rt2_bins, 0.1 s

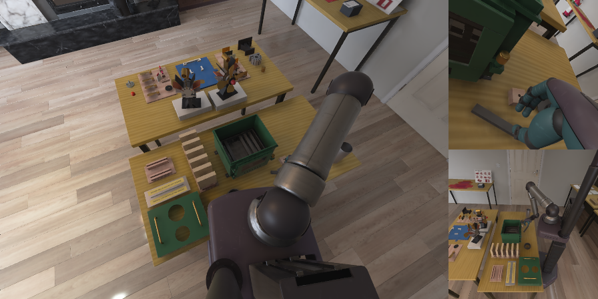R 325 -233 80, -1 0 -100, 98 -20 0, 19, tips 14 30 124, 24 64 125, 6 63 126, -10 40 66, -22 39 59. Base. Camera 6 143 982, 46 -7 -88, -14 -99 0

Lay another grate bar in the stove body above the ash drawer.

0 128 128 124 128 128 128 204 128 128 128 128 128 128 128 128 128 128 128 128 128 128 128 128 128 128
